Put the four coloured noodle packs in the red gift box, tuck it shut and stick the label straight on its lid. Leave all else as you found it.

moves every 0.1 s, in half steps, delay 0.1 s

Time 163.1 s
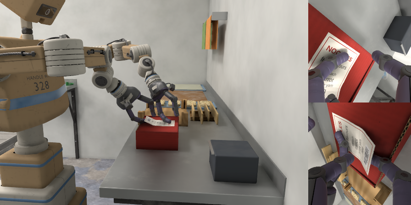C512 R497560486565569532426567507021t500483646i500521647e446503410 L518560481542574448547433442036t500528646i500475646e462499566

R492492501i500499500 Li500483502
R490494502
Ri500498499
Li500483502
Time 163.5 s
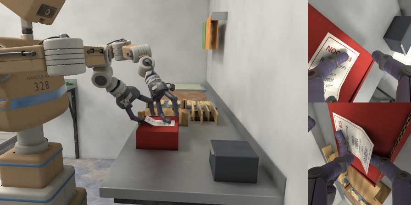C512 R496560486565569532426567507019t500483646i500520647e446502410 L518560481542574448546433442037t500528646i500474646e462499566

R493494502i500498499 Li500482502
hold
R493494502
Li500482502
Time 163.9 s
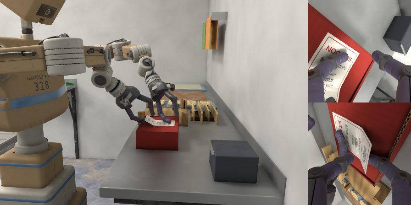C512 R496560486565569532426567507018t500483646i500518647e446502410 L518560481542574448546433442037t500528646i500474646e462499566

R493496502
R493496502i500499500 Li500481502
R493496502
Ri500498500
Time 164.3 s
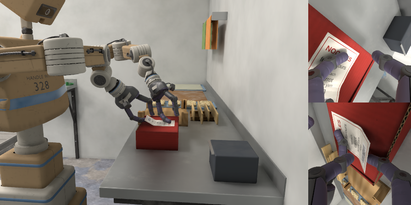C512 R495560486565569532426567507017t500483646i500518647e446502410 L518560481542574448546433442037t500528646i500474646e462499566

hold
R497496500 Li500481502
hold
Li500480502
